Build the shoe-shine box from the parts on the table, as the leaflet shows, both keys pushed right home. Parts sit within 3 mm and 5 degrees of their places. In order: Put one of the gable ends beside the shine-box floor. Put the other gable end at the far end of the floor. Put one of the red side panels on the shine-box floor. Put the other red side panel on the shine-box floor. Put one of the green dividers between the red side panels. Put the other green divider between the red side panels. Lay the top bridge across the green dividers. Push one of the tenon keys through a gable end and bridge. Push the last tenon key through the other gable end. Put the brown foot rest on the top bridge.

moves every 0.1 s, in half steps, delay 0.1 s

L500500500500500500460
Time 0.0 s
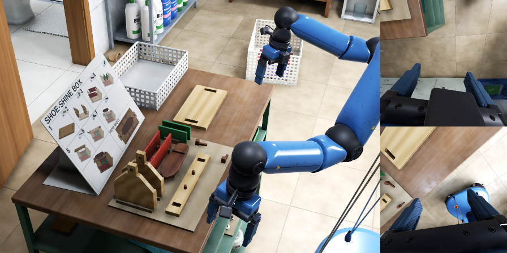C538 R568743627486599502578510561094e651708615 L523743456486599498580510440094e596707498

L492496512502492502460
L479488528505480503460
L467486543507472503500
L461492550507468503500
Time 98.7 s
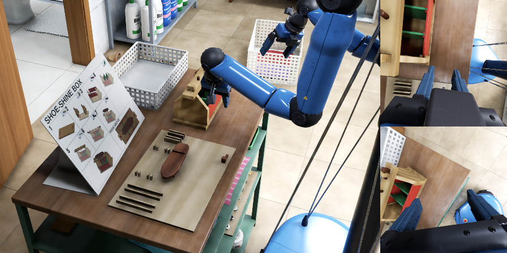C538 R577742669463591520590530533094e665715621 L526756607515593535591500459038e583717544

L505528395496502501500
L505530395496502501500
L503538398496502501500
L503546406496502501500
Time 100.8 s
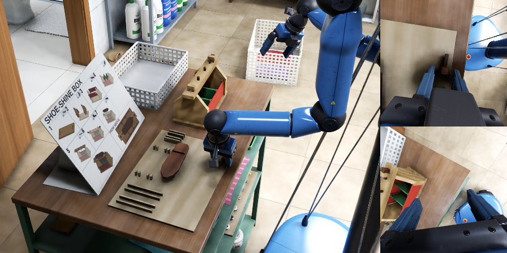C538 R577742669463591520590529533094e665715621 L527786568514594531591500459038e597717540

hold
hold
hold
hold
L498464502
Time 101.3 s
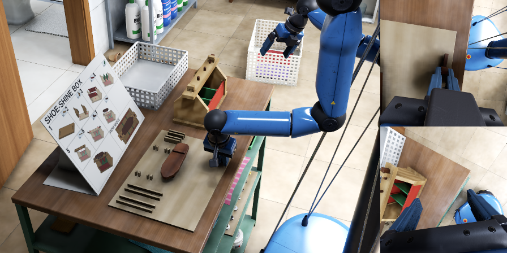C538 R577742669463591520590529533094e665715621 L527786568514594531591500459013e597717540

L497428505
L490408514
L481402528
L468410547
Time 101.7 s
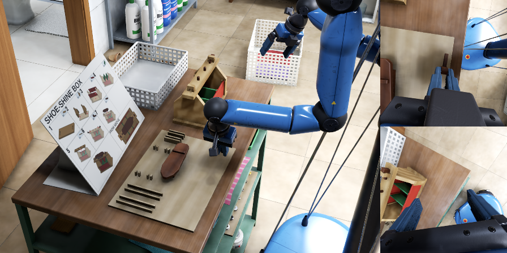C538 R577742669463591520590529533094e665715621 L526773569513594531591500459013e597717540

L457426561502498498500
L445444575502496500500
L440458583
L439466585500498500500
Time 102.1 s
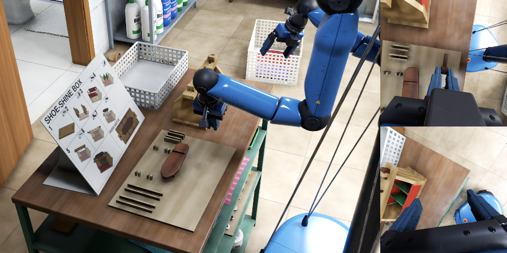C538 R577742669463591520590529533094e665715621 L517756582513594531592500460013e584717542

L439466585500496500500
L439468585502496500500
L440474582502496500500
L453494566
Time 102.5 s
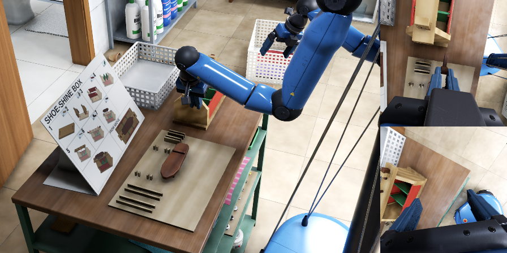C538 R577742669463591520590529533094e665715621 L503749600513594531593500462013e566714551

L468512545500498502500
L484514521
hold
hold
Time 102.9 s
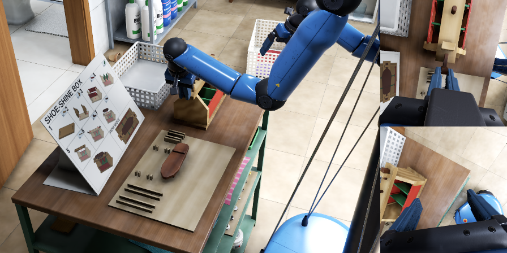C538 R577742669463591520590529533094e665715621 L495750611513594532593500464013e558710557

hold
L500500500
hold
hold
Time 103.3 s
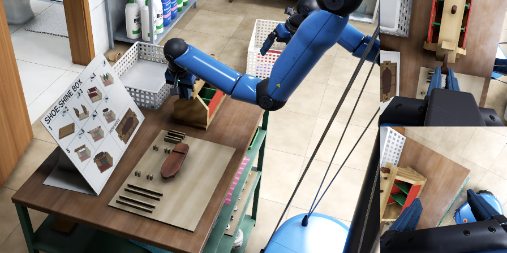C538 R577742669463591520590529533094e665715621 L496750611512594532593500464013e558710556

hold
L503502504
L504504509
L507504513
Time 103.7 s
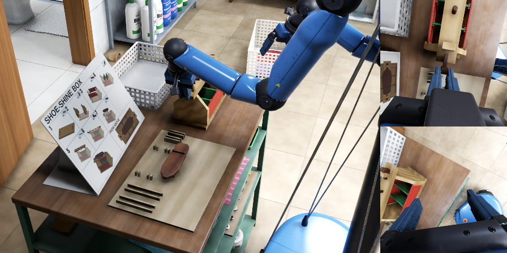C538 R577742669463591520590529533094e665715621 L495750611512594532593500464013e558710557

L507500515
L504500511
hold
hold
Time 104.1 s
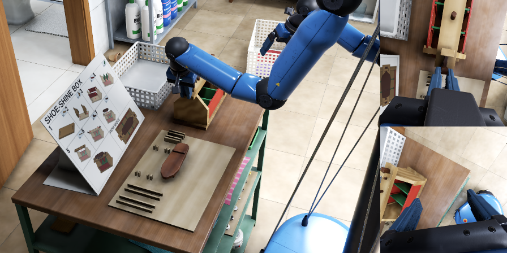C538 R577742669463591520590529533094e665715621 L497751614512594532593500464013e558710557

hold
L506498511
L511498524
L509500527
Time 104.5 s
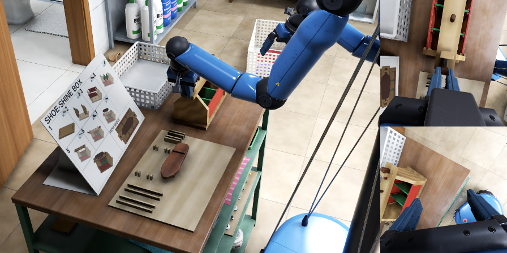C538 R577742669463591520590529533094e665715621 L497751616512594532593500464013e558710558

L508500521
L504498511
hold
hold
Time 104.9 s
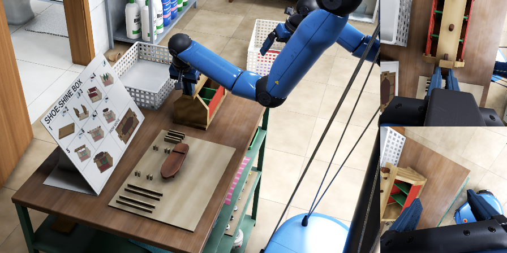C538 R577742669463591520590529533094e665715621 L499751620512594532593500464013e558710559

L500500500
L500500500500500500517
hold
hold
hold
